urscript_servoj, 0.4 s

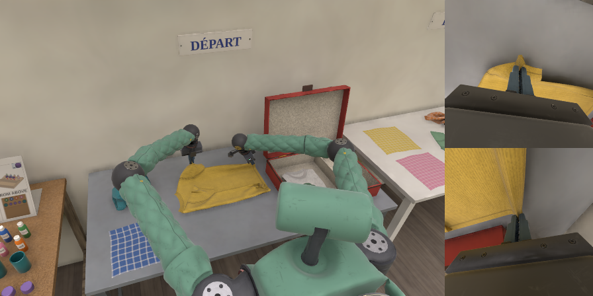R joints 89 32 -102 82 -111 94 -39, 926 -245 45, 10 -45 -89, 99 3 10, 4. L joints 98 22 -111 70 -82 71 -133, 988 96 92, 12 1 -99, 0 -100 -1, 3. Torso joints 617. Base. Camera -269 357 1192, 74 -26 -62, -32 -95 1
servoj([1.5519, 0.5562, -1.7823, 1.4225, -1.9432, 1.6425, -0.6752]) # right
rq_move(246) # right
servoj([1.7127, 0.3874, -1.9420, 1.2290, -1.4368, 1.2316, -2.3285]) # left
rq_move(247) # left
set_torso([0.617])
set_base([0.000, 0.000, 0.0000])

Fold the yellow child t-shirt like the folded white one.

servoj([1.5663, 0.6015, -1.7794, 1.5210, -1.9835, 1.6233, -0.6186]) # right
rq_move(241) # right
servoj([1.7995, 0.4953, -1.9747, 1.5201, -1.6005, 1.1427, -2.0961]) # left
rq_move(255) # left
set_base([0.000, 0.000, 0.0001])
